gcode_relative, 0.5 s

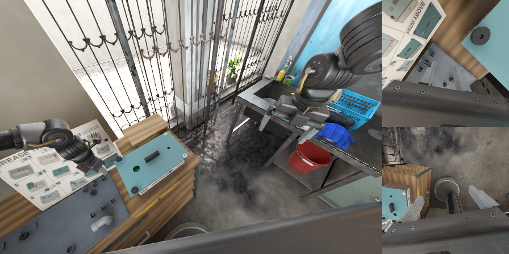R 357 -351 431, 0 0 -100, -58 -81 0, 110. L 464 383 145, 0 0 -100, -52 -86 0, 41. Base. Camera 128 -12 771, 66 -10 -74, -15 -99 0

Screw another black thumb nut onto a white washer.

T2 G91 G1 X-28.5 Y45.3 Z-35.3 A0.0 B0.1 C31.4 S41.0
